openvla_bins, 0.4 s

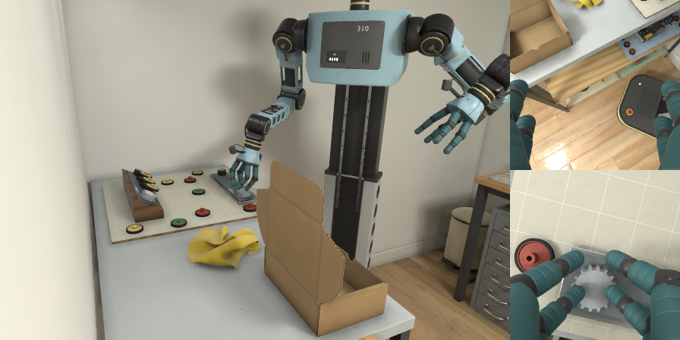R -51 52 1291, -29 95 9, -63 -26 73, 18, tips 19 -17 131, 19 17 131, -19 17 131, -19 -18 131. L 457 -79 936, -66 71 26, 9 -27 96, 112, tips 19 66 131, 19 -66 131, -19 -66 131, -19 66 131. Base. Camera 1374, 2 -95 -31

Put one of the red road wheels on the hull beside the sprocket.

128 125 127 128 128 128 41 128 128 128 128 128 128 128 128 128 128 129 127 128 128 128 128 128 128 255 128 128 128 128 128 128 128 128 128 128 128 128 128 128 128
